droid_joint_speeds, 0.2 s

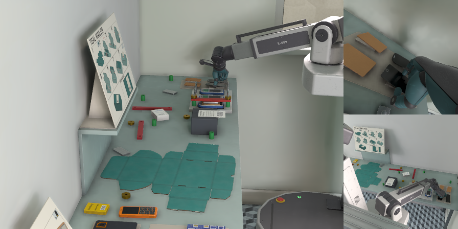R joints 23 71 90 -39 -60 89, 565 -324 9, 7 -1 -100, -6 -100 0, 17, tips 17 22 105, 17 75 105, 7 32 72, -8 29 65, -17 30 57. Torso joints 697. Base. Camera 271 2451 941, 17 -91 -37, -98 -19 0

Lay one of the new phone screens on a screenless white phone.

[0.01, 0.10, -0.022, 0.04, 0.00, -0.24, 0.98, 0.000, 0.000, 0.000, 0.000, 0.000, 0.000, 0.000, 0.004, -0.007, 0.001, -0.001, -0.008, -0.002, 0.005, 0.000, 0.000, 0.000, 0.000, 0.00]
